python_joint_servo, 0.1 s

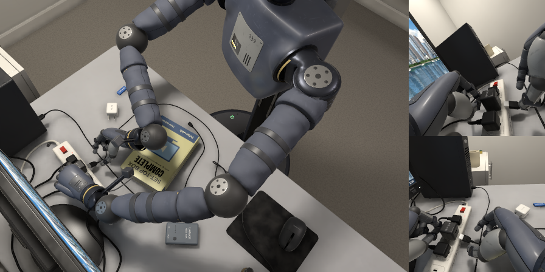R joints 67 1 -96 80 23 -108 173, 587 10 53, 64 11 -76, 16 -99 0, 19, tips 15 23 125, 15 70 125, 6 44 74, -10 40 66, -21 39 60. L joints 79 26 -113 58 18 30 72, 677 35 65, 18 -54 -82, -44 71 -56, 0, tips 11 -44 121, 20 -51 125, 6 -43 68, -10 -42 61, -22 -41 55. Torso joints 621. Base. Camera 565 522 1028, -27 -40 -88, -89 45 7
right.servo_j([1.168, 0.011, -1.668, 1.392, 0.398, -1.891, 3.022])
right.gripper.move(0.019)
right.move_thumb(0.015, 0.023, 0.125)
right.move_index(0.015, 0.070, 0.125)
right.move_middle(0.006, 0.044, 0.074)
right.move_ring(-0.010, 0.040, 0.066)
right.move_little(-0.021, 0.039, 0.060)
left.servo_j([1.373, 0.447, -1.967, 1.012, 0.313, 0.528, 1.249])
left.gripper.move(0.000)
left.move_thumb(0.011, -0.044, 0.121)
left.move_index(0.020, -0.051, 0.125)
left.move_middle(0.006, -0.043, 0.068)
left.move_ring(-0.010, -0.042, 0.061)
left.move_little(-0.022, -0.041, 0.055)
torso.move(0.621)
base.move(0.000, 0.000, 0.000)

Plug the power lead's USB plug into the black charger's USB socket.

right.servo_j([1.151, 0.014, -1.658, 1.385, 0.368, -1.876, 3.011])
right.gripper.move(0.012)
right.move_thumb(0.016, 0.028, 0.123)
right.move_index(0.016, 0.060, 0.123)
right.move_middle(0.006, 0.044, 0.072)
right.move_ring(-0.010, 0.040, 0.064)
right.move_little(-0.021, 0.039, 0.059)
left.servo_j([1.371, 0.447, -1.966, 1.013, 0.313, 0.526, 1.247])
left.move_thumb(0.013, -0.045, 0.121)
left.move_index(0.020, -0.049, 0.125)
left.move_middle(0.006, -0.043, 0.069)
left.move_ring(-0.011, -0.042, 0.060)
left.move_little(-0.021, -0.041, 0.055)
